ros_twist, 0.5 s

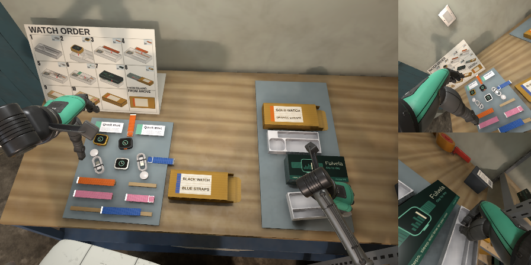R 437 -504 49, 0 -1 -100, 4 -100 1, 0, tips 15 40 124, 16 52 125, 6 44 70, -9 40 62, -21 39 56. L 479 124 340, 0 0 -100, -100 0 0, 96, tips 15 12 123, 21 -106 124, 4 -106 125, -13 -107 122, -28 -104 102. Base. Camera 186 -154 907, 47 4 -88, 6 -100 -2

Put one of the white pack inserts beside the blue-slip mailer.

right_twist: {linear: {x: 0.021, y: 0.064, z: 0.090}, angular: {x: 0.00, y: 0.01, z: 0.50}}
right_gripper: {position: 0.000}
right_thumb: {thumb_x: 0.000, thumb_y: 0.000, thumb_z: 0.000}
right_index: {index_x: 0.000, index_y: 0.000, index_z: 0.000}
right_middle: {middle_x: 0.000, middle_y: 0.000, middle_z: -0.008}
right_ring: {ring_x: -0.001, ring_y: 0.001, ring_z: -0.008}
right_little: {little_x: -0.001, little_y: 0.001, little_z: -0.007}
left_twist: {linear: {x: 0.000, y: 0.000, z: 0.000}, angular: {x: 0.00, y: 0.00, z: 0.00}}
left_gripper: {position: 0.096}
left_thumb: {thumb_x: 0.000, thumb_y: 0.000, thumb_z: 0.000}
left_index: {index_x: 0.000, index_y: 0.000, index_z: 0.000}
left_middle: {middle_x: 0.000, middle_y: 0.000, middle_z: 0.000}
left_ring: {ring_x: 0.000, ring_y: 0.000, ring_z: 0.000}
left_little: {little_x: 0.000, little_y: 0.000, little_z: 0.000}
cmd_vel: {linear: {x: 0.000, y: 0.000}, angular: {z: 0.000}}
